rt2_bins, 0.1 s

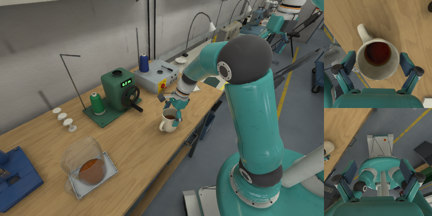R 437 35 350, 0 0 -100, 0 -100 0, 96. L 366 415 67, -8 30 -95, 97 26 0, 96. Camera -94 527 589, 71 -11 -70, -11 -99 4

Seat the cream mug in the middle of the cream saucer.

0 128 128 128 128 128 128 0 128 128 128 128 128 128 1
